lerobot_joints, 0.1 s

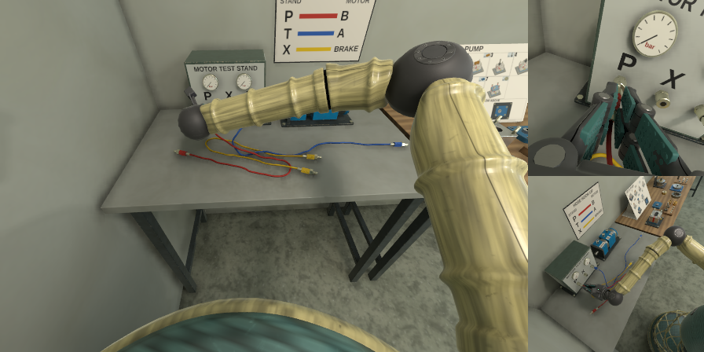R joints 111 -6 74 96 34 66 103, 740 419 964, 85 39 -34, 42 -91 0, 9. Torso joints 470. Camera 128 23 1322, 69 20 -70, 29 -96 0
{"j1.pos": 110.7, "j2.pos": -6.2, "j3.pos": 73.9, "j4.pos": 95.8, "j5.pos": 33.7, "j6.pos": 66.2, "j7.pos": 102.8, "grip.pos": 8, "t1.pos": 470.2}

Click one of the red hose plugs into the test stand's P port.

{"j1.pos": 110.3, "j2.pos": -6.7, "j3.pos": 73.6, "j4.pos": 93.9, "j5.pos": 32.9, "j6.pos": 65.2, "j7.pos": 102.5, "grip.pos": 0, "t1.pos": 470.3}
